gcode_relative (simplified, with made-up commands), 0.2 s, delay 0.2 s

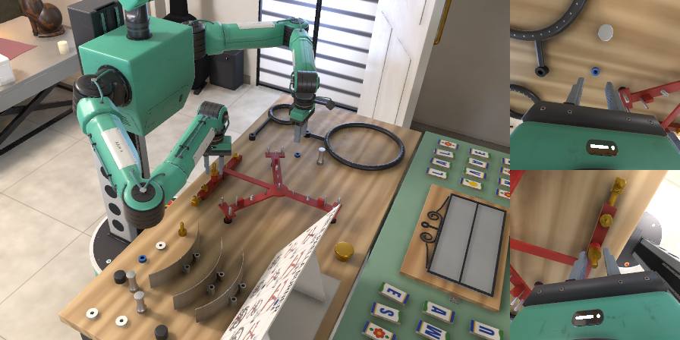R 378 -85 66, 1 -1 -100, -86 -51 0, 33. L 549 209 89, 0 0 -100, 1 -100 0, 42. Base. Camera 1037 -1076 1006, -36 70 -62, 88 48 3

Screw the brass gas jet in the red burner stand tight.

T1 G91 G1 X0.3 Y-0.7 Z0.3 A-0.4 B0.2 C23.5 S32.6
